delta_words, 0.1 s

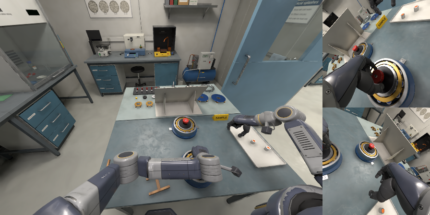R 419 509 377, 0 100 0, -64 0 77, 28, tips 15 17 124, 15 76 126, 6 43 74, -10 40 66, -21 39 59. L 203 589 244, 0 100 0, -27 0 -96, 31, tips 15 -15 124, 15 -79 126, 6 -43 74, -10 -40 66, -21 -39 60. Base. Camera 682, 0 66 76, 100 0 0

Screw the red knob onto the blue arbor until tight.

R right 0 close 1t500499500i500500500m501500500r500500500l501500499 L right 0 close 6t500496500i500506500m500500500r500500500l500500500
